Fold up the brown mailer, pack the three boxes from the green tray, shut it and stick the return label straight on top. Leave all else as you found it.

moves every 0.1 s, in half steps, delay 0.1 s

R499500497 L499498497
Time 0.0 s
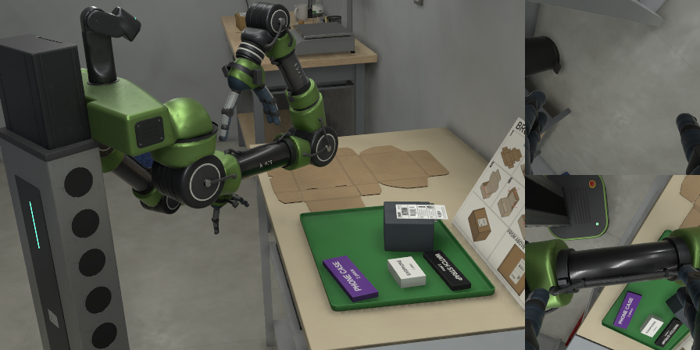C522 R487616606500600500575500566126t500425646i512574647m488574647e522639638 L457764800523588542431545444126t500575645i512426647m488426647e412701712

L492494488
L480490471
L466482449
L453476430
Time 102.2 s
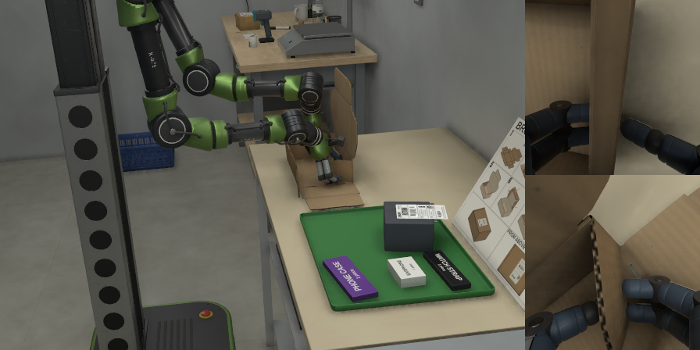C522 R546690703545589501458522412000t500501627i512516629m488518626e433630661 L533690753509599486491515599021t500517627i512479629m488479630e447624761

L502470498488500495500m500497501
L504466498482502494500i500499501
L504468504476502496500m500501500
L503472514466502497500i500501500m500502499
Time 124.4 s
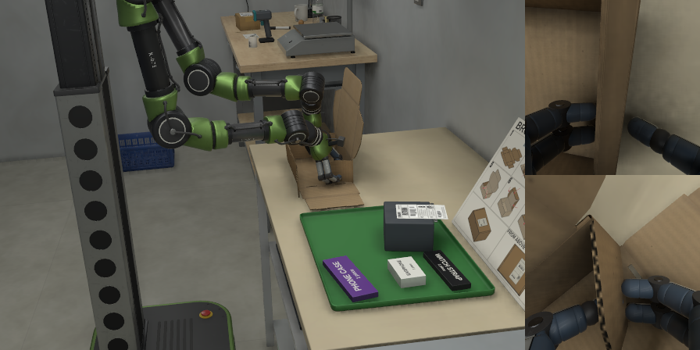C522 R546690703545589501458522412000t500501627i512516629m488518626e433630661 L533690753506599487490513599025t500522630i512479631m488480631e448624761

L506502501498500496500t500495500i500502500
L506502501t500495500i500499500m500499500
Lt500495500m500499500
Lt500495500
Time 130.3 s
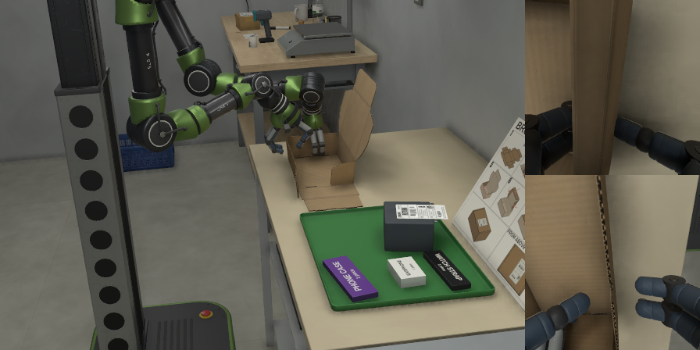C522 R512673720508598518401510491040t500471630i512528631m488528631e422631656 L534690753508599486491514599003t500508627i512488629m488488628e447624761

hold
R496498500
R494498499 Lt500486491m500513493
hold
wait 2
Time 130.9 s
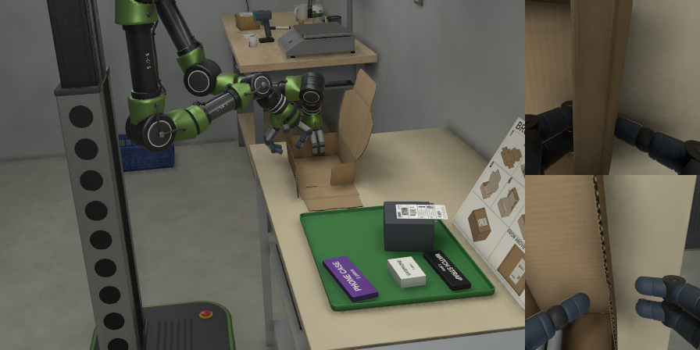C522 R511673720508598518401510491040t500471630i512528631m488528631e421631656 L534690753508599487491514599003t500508627i512488629m488488628e447624761

R512490485498516500500t500503500i500497500m500497500
R527482469498532502500t500503499i500498499m500498499
R548472446496554504500t500508497i500494498m500494498
R559468434496568504500t500503499i500498499m500498499
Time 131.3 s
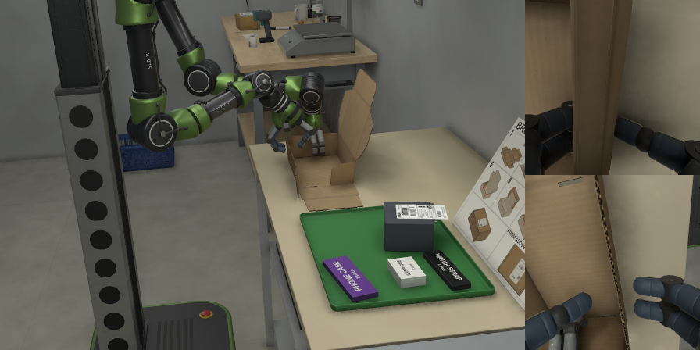C522 R514671717510598517400509503035t500474629i512526630m488526630e422631657 L534690753508599487491514599003t500508627i512488629m488488628e447624761

R568466426494576503500t500506498i500495499m500495499
R572468423494582503500t500497502i500501501m500501501
R578480425496588504500i500501501
R584492428500592504500
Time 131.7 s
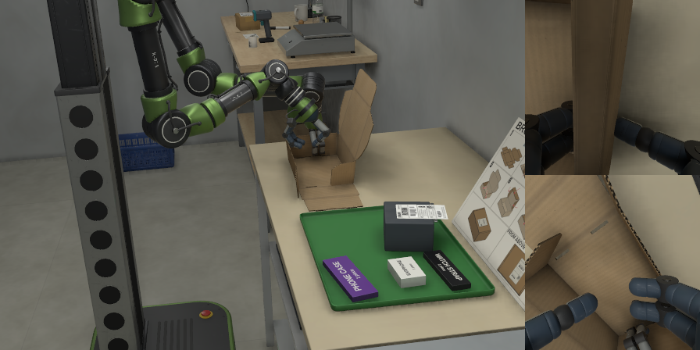C522 R527666704513599509412507548029t500477628i512523630m488523630e430631662 L534690753508599487491514599003t500508627i512488629m488488628e447624761

R587506432502594504500
R585520438502590502500
R563550456502568502500
R537576474500540500500
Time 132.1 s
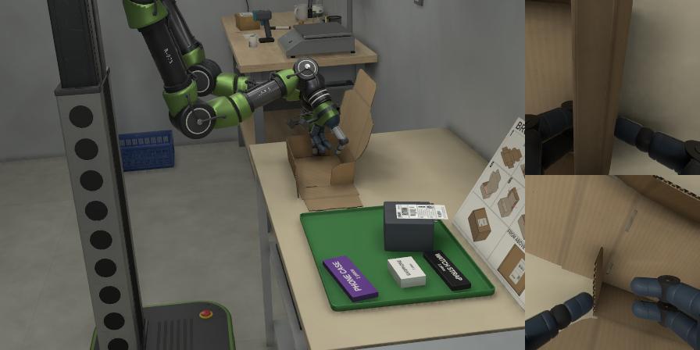C522 R542668692514599503451504587033t500474630i512524630m488524630e447628669 L534690753508599487491514599003t500508627i512488629m488488628e447624761

R515580489
R504562496
R500534500
hold
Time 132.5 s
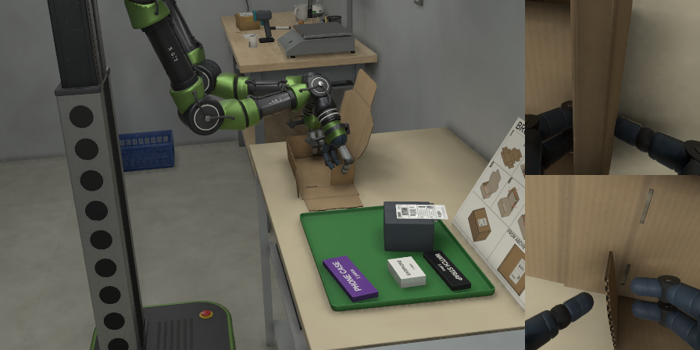C522 R546681690514599501462504592033t500474630i512524630m488524630e452626671 L534690753508599487491514599003t500508627i512488629m488488628e447624761

hold
R498500500
hold
Rt500504500i500496500m500496500
Rt500505500i500495500m500495500
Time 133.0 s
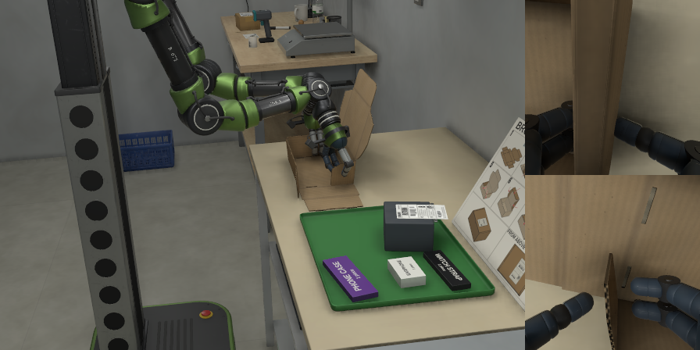C522 R546682690514599501462505592033t500474630i512524630m488524630e452626671 L534690753508599487491514599003t500508627i512488629m488488628e447624761

Rt500505500i500495500
Rt500505500i500495500m500495500
Rt500505500i500495500m500495500
Rt500505500i500495500m500495500
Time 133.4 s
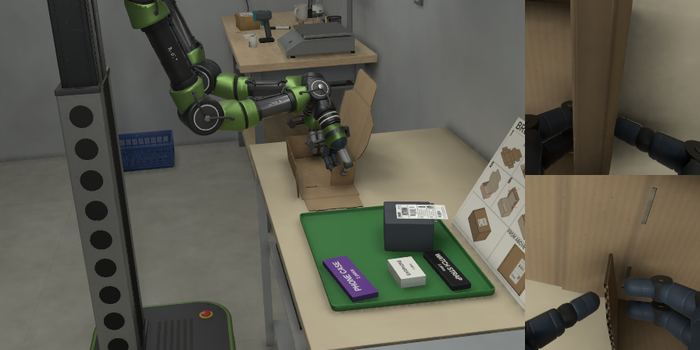C522 R546682690514599501461505592020t500481630i512518630m488518630e452626671 L534690753508599487491514599003t500508627i512488629m488488628e447624761

Rt500505500i500495500m500495500
Rt500505500i500495500m500495500
Rt500505500i500495500m500495500
Rt500505500i500495500m500495500
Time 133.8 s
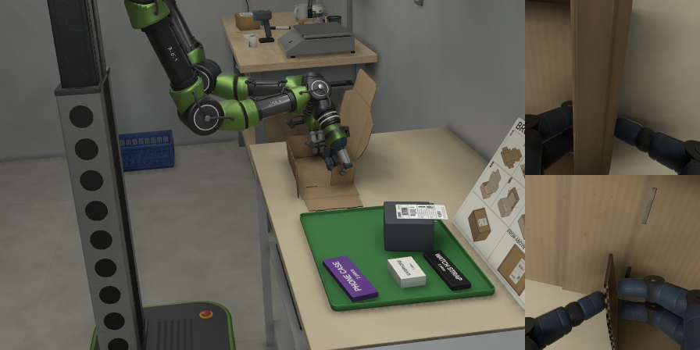C522 R546682690514599501461504592008t500487630i512512631m488512630e452626671 L534690753508599487491514599003t500508627i512488629m488488628e447624761

Rt500505500i500495500m500495500
Rt500505500i500495500m500495500
Rt500500499i500500499m500495500
Rt500505496i500496498m500497498
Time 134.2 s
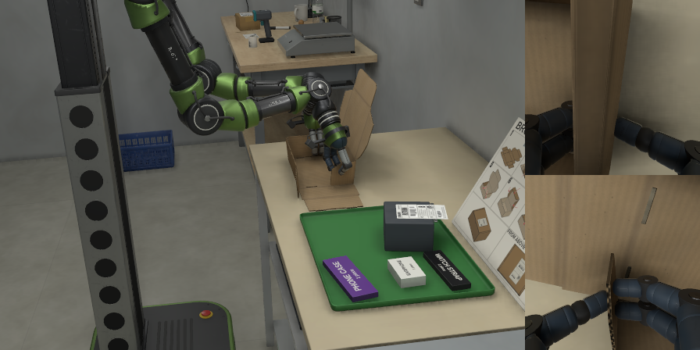C522 R546682690514599501461505592000t500491631i512508631m488508631e452626671 L534690753508599487491514599003t500508627i512488629m488488628e447624761

Rt500511492i500492495m500494495
Rt500515489i500489494m500491493
Ri500490494
Rm500490494
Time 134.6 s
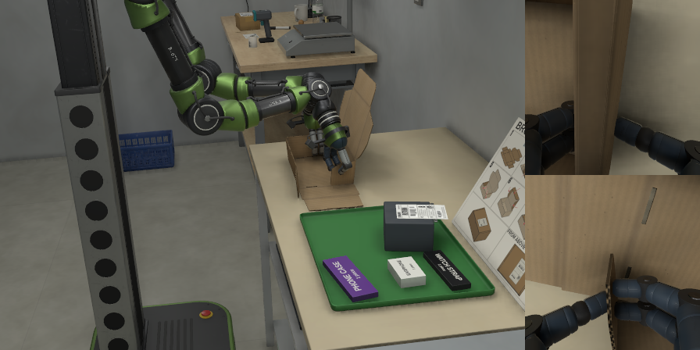C522 R546682690514599501461504592000t500492629i512508630m488507630e452626671 L534690753508599487491514599003t500508627i512488629m488488628e447624761

hold
Rt500513491
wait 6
R496500504500508500500
R495500506502516502500
R493502509502524502500
R491502513502530502500
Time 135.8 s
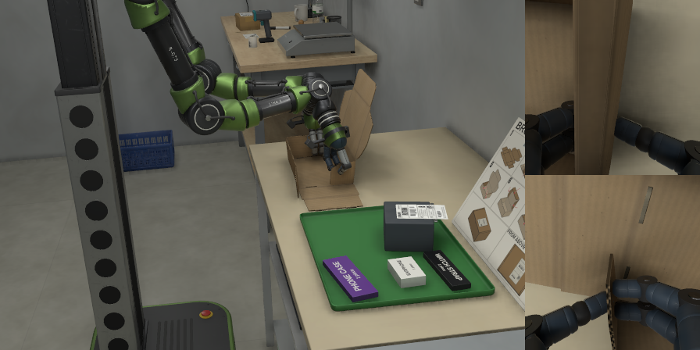C522 R546682690513599501465503594000t500492629i512507630m488507630e453626671 L534690753508599487491514599003t500508627i512488629m488488628e447624761

R488504515502536504500
R490506515504536504500
R493506511504530504500
R493506507502522502500
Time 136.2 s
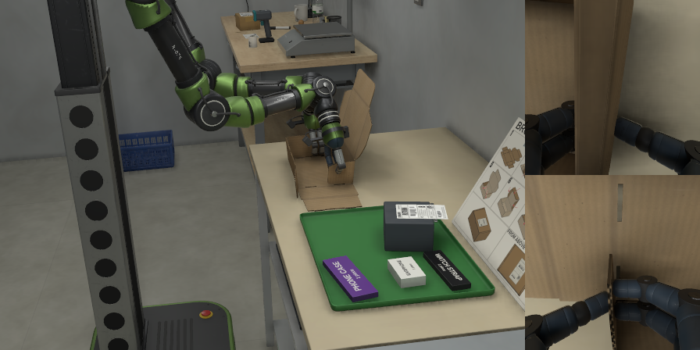C522 R545682693512599501485501599000t500492628i512507630m488507630e457624674 L534690753508599487491514599003t500508627i512488629m488488628e447624761

R494504503500512502500
R494504501500506502500 Li500511495m500513492
hold
hold
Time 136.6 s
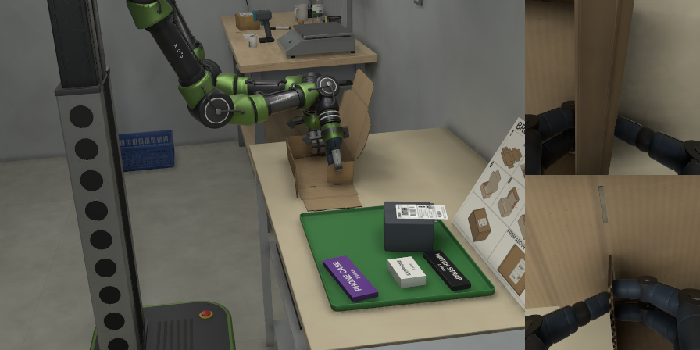C522 R544683694511599501495500600000t500493628i512507630m488507629e459623675 L534690753508599487491514599003t500508627i512488629m488488628e447624761

R494506499
R496516500
R496528500
R496536500
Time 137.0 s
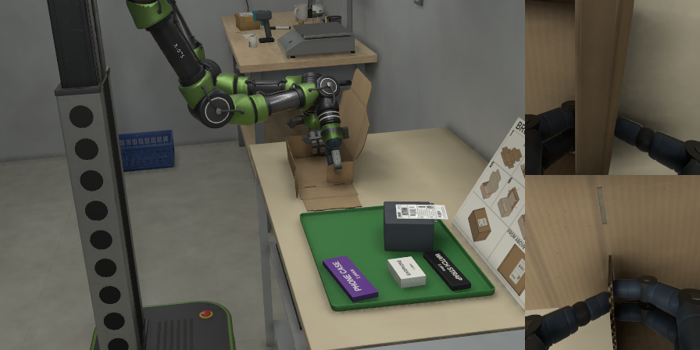C522 R544683694511599501496500600000t500493628i512507630m488507629e459623675 L534690753508599486491514599003t500508627i512488629m488488628e447624761

R498536498
R498538498
R498542498
R496536498
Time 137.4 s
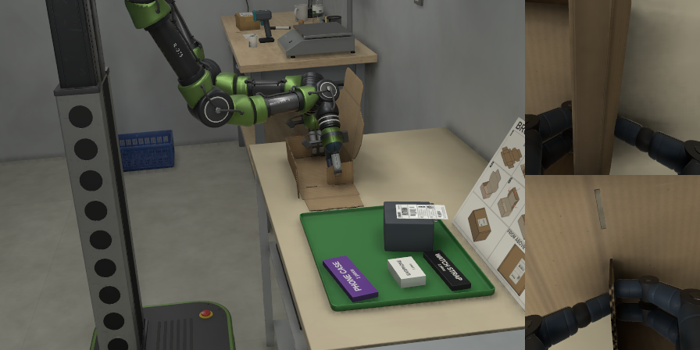C522 R544686694511599501496499600000t500494626i512508629m488508629e459622675 L534690753508599486491514599003t500508627i512488629m488488628e447624761

R496530498
R496530498
hold
R496532498
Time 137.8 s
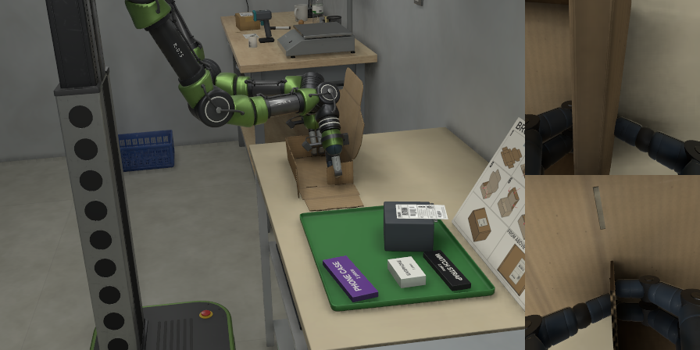C522 R544688694511599501496499600000t500494625i512509629m488508629e460622675 L534690753508599486491514599003t500508627i512488629m488488628e447624761

hold
R494530497
R494530497
R494532497
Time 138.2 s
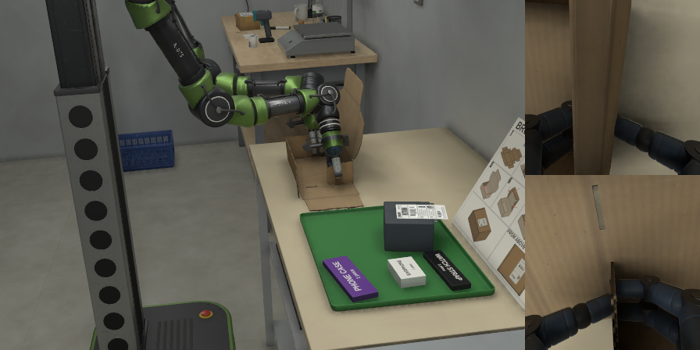C522 R544688694511599501496499600000t500495624i512509629m488509629e460622675 L534690753508599486491514599003t500508627i512488629m488488628e447624761

hold
hold
R494522499
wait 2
R494526497
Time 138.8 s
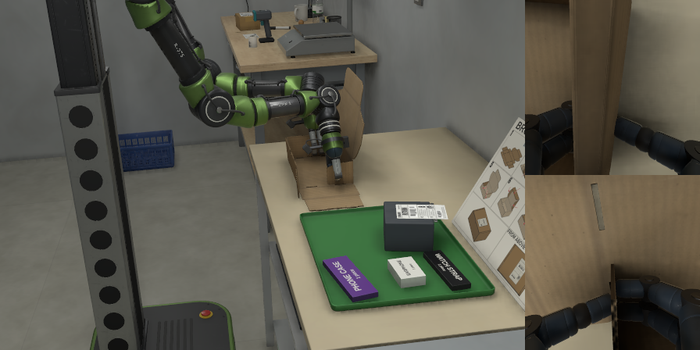C522 R544690694511599501496499600000t500495625i512509629m488508629e460622675 L534690753508599487491514599003t500508627i512488629m488488628e447624761

R494528497 L502500498t500493496i500506497m500507496
R494530497 L502502496498502500500t500500499i500501500m500501500
R494532497 L505504494496504500500t500501500i500499500m500499500
R494532497 L502506496t500502500i500497500m500497500
R494532497 L502508498496502500500t500503500i500496500m500496500
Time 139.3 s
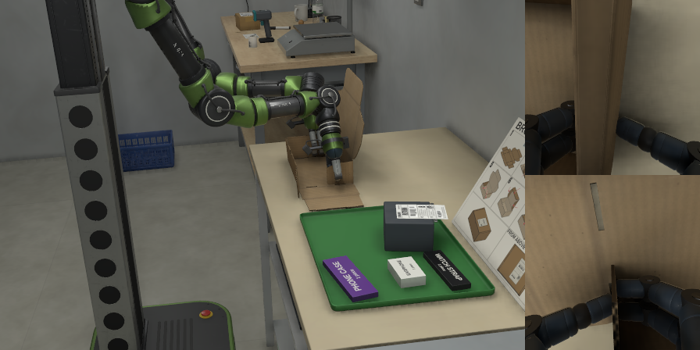C522 R544691694511599501496499600000t500495624i512509629m488508629e460622675 L534691752508599485492516598006t500511628i512487630m488487629e447624761

R494530497 Lt500507500i500494500m500494500
R494530497 Lt500508501i500494501m500494501
R494532497 L500500500t500507501i500495501
R494532497 L500498500t500503501i500496501m500498501
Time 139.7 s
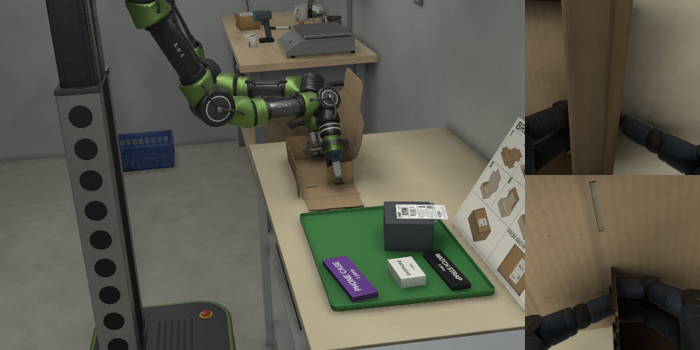C522 R544691694511599502496499600000t500495624i512510629m488509629e460622675 L534691752508598484493517598020t500518629i512480630m488480629e447624761

R494532497 L500496498m500499501
R494528497 L500494498i500501500
R494532497 L500494498
L500496498
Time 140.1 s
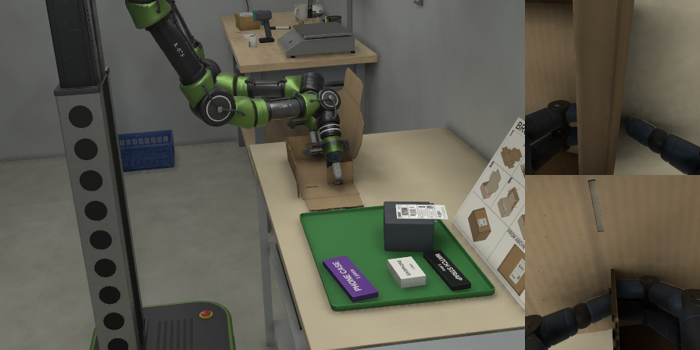C522 R544692694511599502496499600000t500495624i512509629m488508629e461622675 L534691752508598484493517598024t500520629i512478631m488479631e447624761

hold
Li500502500
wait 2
Lm500503500
L502500500i500502499
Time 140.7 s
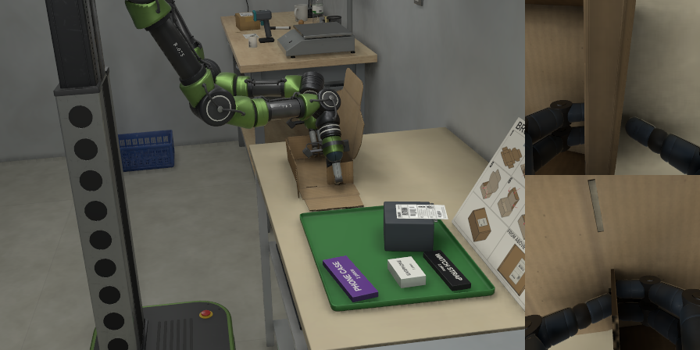C522 R544692694511599502496499600000t500495624i512509628m488508629e461622675 L534690752508598484493517598024t500520629i512479631m488479631e447624761

hold
L500498498
hold
L500500500
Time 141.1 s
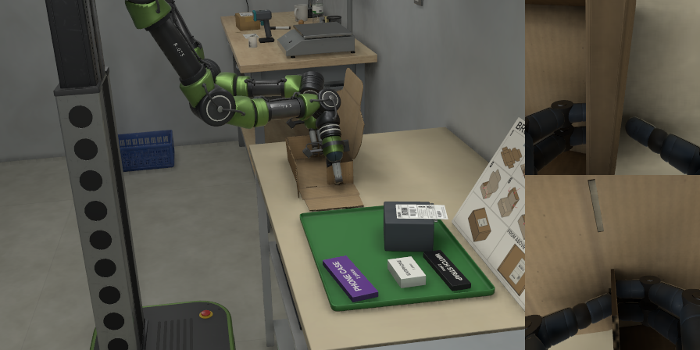C522 R544692694511599502496499600000t500495624i512509628m488508629e461622675 L534690752508598484493517598022t500520629i512480630m488481631e447624761

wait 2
L502492500498500500500m500501499
L502482500494500497500
L504468502490500495500
L504460502486502495500i500499500m500501500
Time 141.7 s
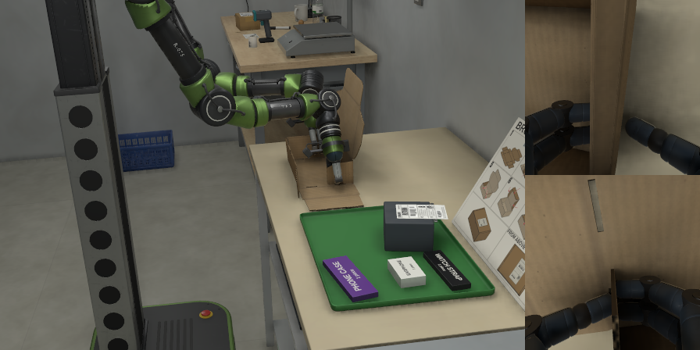C522 R544692694511599502496499600000t500495624i512509628m488508629e461622675 L534689752509598482493518598022t500520629i512481630m488481630e446624761

L503458506476502496500
L503460510466504497500
L503462514458504498500
L502462516458504498500
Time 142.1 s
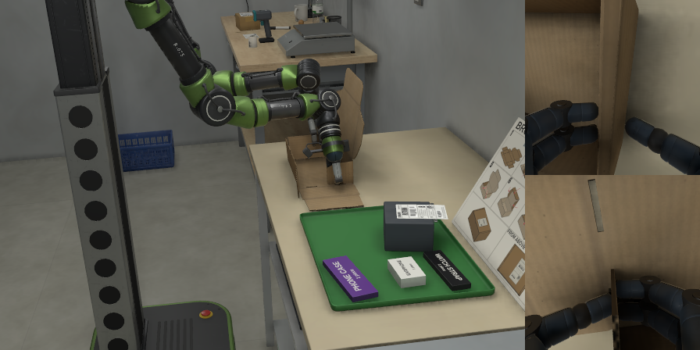C522 R544692694511599502496498600000t500495624i512509628m488508629e461622675 L534681752512595470494531595023t500520629i512480631m488481631e444625764

L502470518466502499500i500501500m500502499
L500478516476502500500
L501490510i500502500m500501500
Lm500499500
